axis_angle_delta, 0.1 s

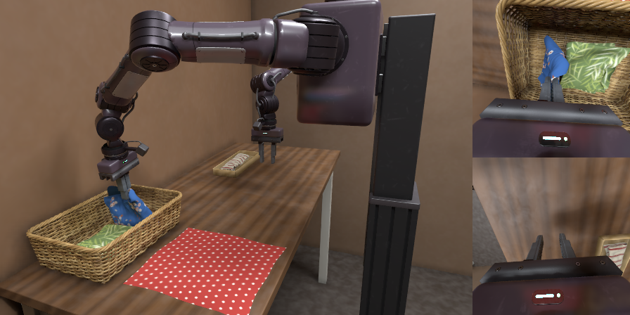R 316 -238 112, -1 0 -100, 100 0 -1, 33. L 588 226 117, 0 -15 -99, -1 99 -15, 2. Base. Camera -73 930 489, 39 -88 -29, -92 -40 -3

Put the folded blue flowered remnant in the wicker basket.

right position: 0.0 0.0 0.0
left position: 0.0 1.7 -1.3; rotation: -0.99 0.13 0.00 1.8; gripper: 0.3
base: 0.0 0.0 0.0
